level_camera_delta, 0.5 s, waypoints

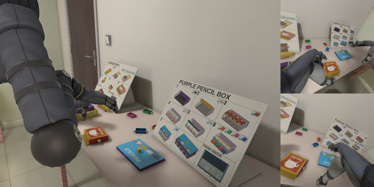R -166 319 764, 7 95 30, 89 -19 41, 96, tips 15 -16 121, 22 110 122, 4 111 123, -13 111 119, -28 108 100. L -329 313 947, 35 64 -68, -89 0 -45, 47, tips 15 -4 124, 15 -89 125, 6 -44 75, -10 -40 66, -22 -39 59. Base. Camera 506, 0 29 96, 100 0 0

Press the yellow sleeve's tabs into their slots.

done
